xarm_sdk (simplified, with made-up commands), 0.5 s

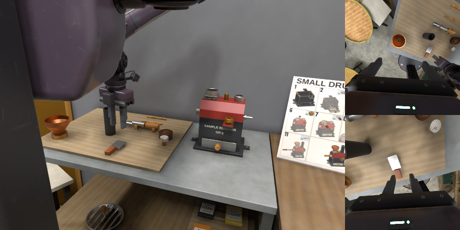R 394 -28 119, 0 0 -100, -47 -88 0, 37. L 462 213 352, 0 0 -100, 0 -100 0, 110. Base. Camera -336 -255 439, 93 6 -36, 7 -100 2
right.set_servo_cartesian([394.4, -27.8, 118.7, 179.9, 0.2, -27.8])
right.set_gripper_position(286)
left.set_servo_cartesian([462.3, 212.5, 352.1, -180.0, 0.1, 0.0])
left.set_gripper_position(850)
base.move(0.0, 0.0, 0.0)

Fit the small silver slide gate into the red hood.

right.set_servo_cartesian([381.1, 1.6, 82.7, 180.2, 0.3, -15.6])
left.set_servo_cartesian([462.1, 212.9, 352.1, -180.0, 0.1, 0.0])
base.move(-0.1, 0.1, 0.0)
